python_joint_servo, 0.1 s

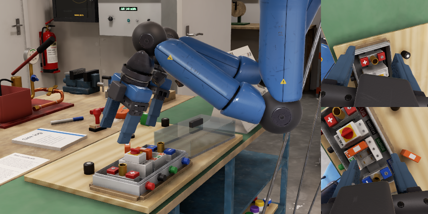R joints -39 17 97 11 -95 -29, 450 146 160, 12 35 -93, 95 -32 0, 56. L joints 24 -9 135 1 -104 47, 395 352 193, 34 14 -93, 89 -35 28, 65. Torso joints 744. Base. Camera -200 1155 498, 49 -83 -25, -86 -51 -1
right.servo_j([-0.689, 0.292, 1.698, 0.196, -1.660, -0.504])
right.gripper.move(0.056)
left.servo_j([0.413, -0.154, 2.351, 0.010, -1.816, 0.827])
left.gripper.move(0.065)
torso.move(0.744)
base.move(0.000, 0.000, 0.000)

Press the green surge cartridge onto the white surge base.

right.servo_j([-0.591, 0.240, 1.774, 0.127, -1.644, -0.180])
right.gripper.move(0.062)
